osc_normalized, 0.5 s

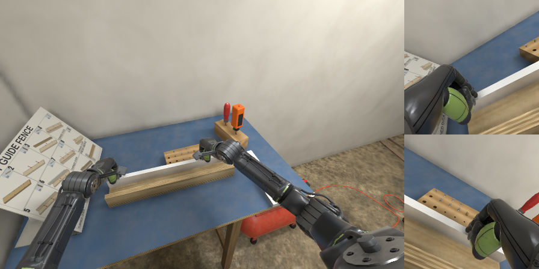R 604 -296 869, 29 13 -95, 95 -16 27, 0, tips 21 44 80, 17 47 124, 6 43 74, -10 40 66, -22 39 60. L 659 33 870, 21 -22 -95, -95 16 -25, 0, tips 21 -44 80, 17 -48 124, 6 -44 75, -10 -40 66, -22 -38 59. Base. Camera 94 -39 1448, 70 -35 -62, -45 -89 0

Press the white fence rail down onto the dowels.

[-0.031, -0.166, 0.332, 0.001, 0.006, 0.000, 1.00, 0.000, 0.000, 0.000, 0.002, -0.014, -0.006, 0.000, 0.000, 0.000, 0.000, 0.000, 0.000, 0.000, 0.000, 0.000, 0.030, 0.155, 0.321, 0.001, 0.006, 0.000, 1.00, 0.000, 0.000, 0.000, 0.001, 0.029, -0.010, 0.000, 0.000, 0.000, 0.000, 0.000, 0.000, 0.000, 0.000, 0.000, 0.002, 0.000, 0.000]
